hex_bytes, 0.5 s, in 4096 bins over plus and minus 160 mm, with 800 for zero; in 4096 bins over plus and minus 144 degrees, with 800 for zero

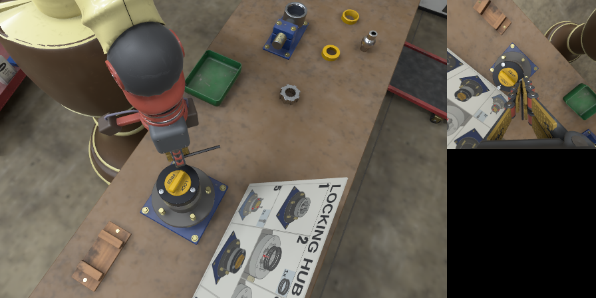R -83 543 223, 0 100 -2, -30 2 95, 4. Camera 726, 1 91 40, 100 -1 0

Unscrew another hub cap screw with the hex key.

8258438008018024A6FFF
